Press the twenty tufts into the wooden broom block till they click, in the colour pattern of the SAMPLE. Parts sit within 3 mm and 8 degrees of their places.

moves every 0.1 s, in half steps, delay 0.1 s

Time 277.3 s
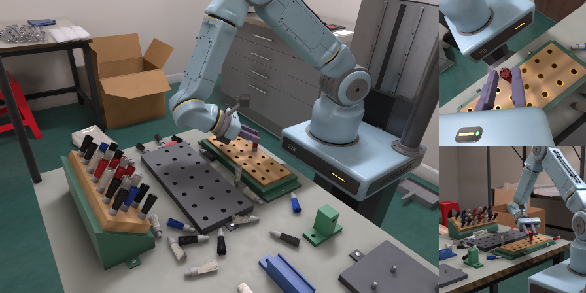C532 R533606430590544506507499400025e524515451

R496468465498498514500
R494482444496498521497
R492492430496496528497
R489496420497496532500
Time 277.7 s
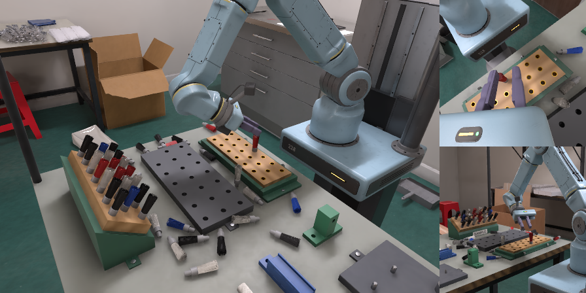C532 R532599423585553506509499400022e531508449

R491500419496496534500
R491500419494496535500
R491502416496496534500
R491504416496496534500
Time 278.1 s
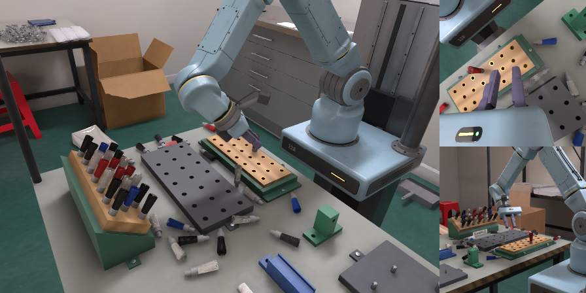C532 R530598405569572508513499401022e539505440

R491508419496498534500
R491518419496498534500
R489534417494496535500
R490544425494496532500
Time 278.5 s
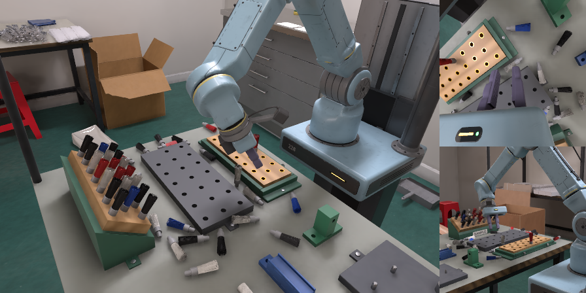C532 R528600390551586507515499401022e546504431

R492546433496496528500
R493544445498498524500
R495538461498500517500
R497524480497500510500
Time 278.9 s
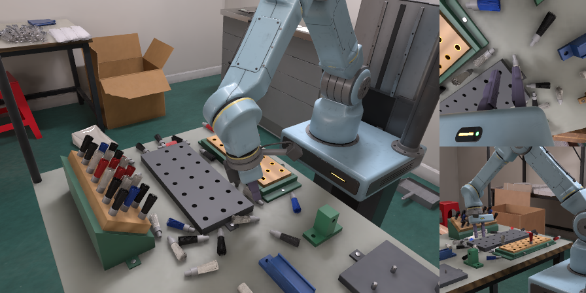C532 R526609374530595506519500402022e549509420

R497510492
hold
hold
R504522502
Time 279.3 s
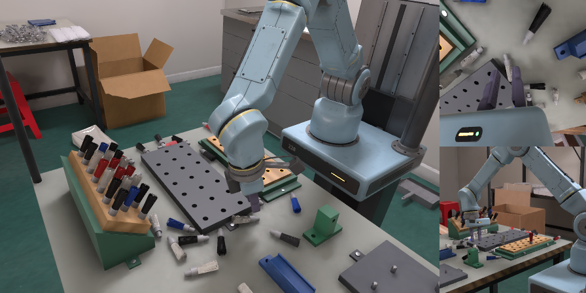C532 R525613369524597505519500402022e549510417

R507542502
R507548502e484520489
R507538502e487516493
R504532502e491514492
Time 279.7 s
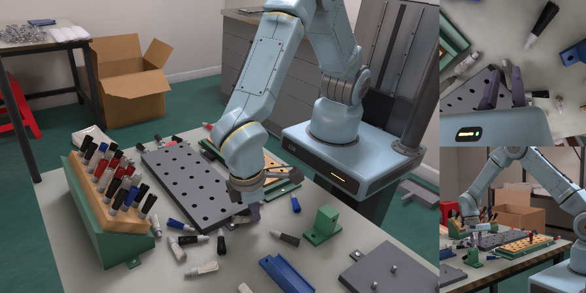C532 R526620370524597505519500402022e547513415

R504528502e494514492
R503518500e496510495
R502506499e499504498
Re499500498
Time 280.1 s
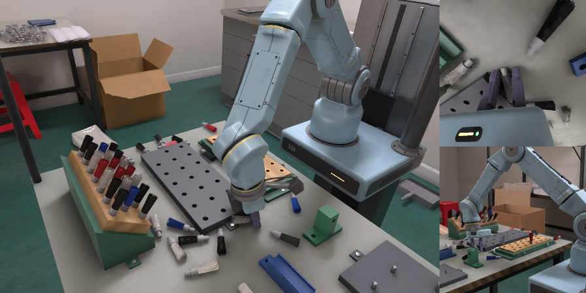C532 R527625370524597505519500402022e545516414

R500504500
R500504500500500500490
R500504500500500500490
R500504500500500500490
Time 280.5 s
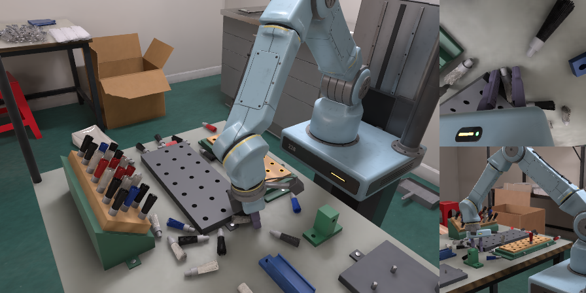C532 R527625370524597505519501402022e545516414

R500504500500500500493
R500504500500500500493
R500504500500500500493
hold
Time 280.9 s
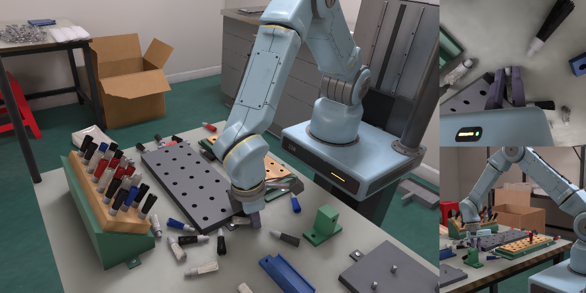C532 R527625370524597505518501402014e545516414

hold
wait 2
R498482501
R494460505500504500500
R478446517500510500500
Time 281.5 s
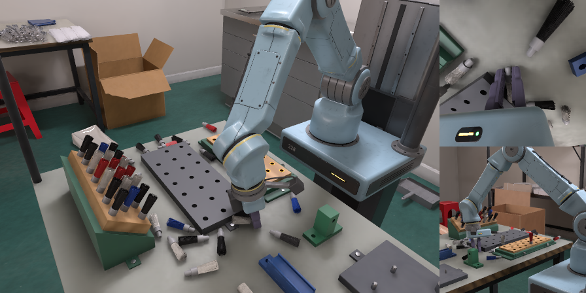C532 R527625370524597505518501402013e546515414

R459448532500518497500
R438458548499526496500
R426472557499532496500
R419486562499536496500
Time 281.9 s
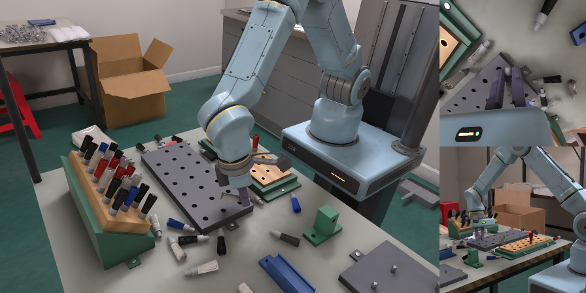C532 R519614377526597502506500400013e545509422

R418496563499538496500
R420504564498536494500
R421510561498536494500
R427518556499532496500
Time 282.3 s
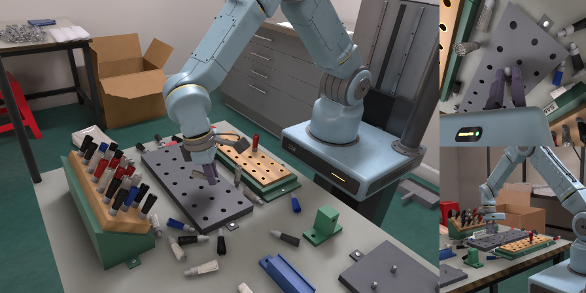C532 R504612389528596494482500402013e537510431

R437526549500528497500
R455532537500520497500
R470530523499514498500
R486520511
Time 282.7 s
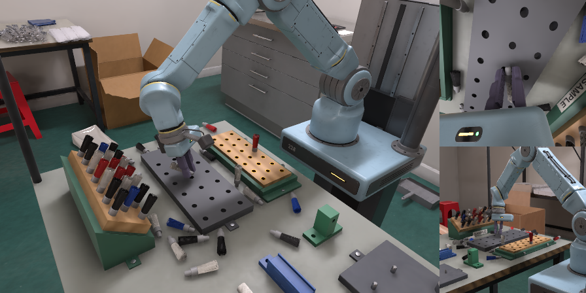C532 R488617401530595487459500409013e529516436

R495512504
hold
hold
hold
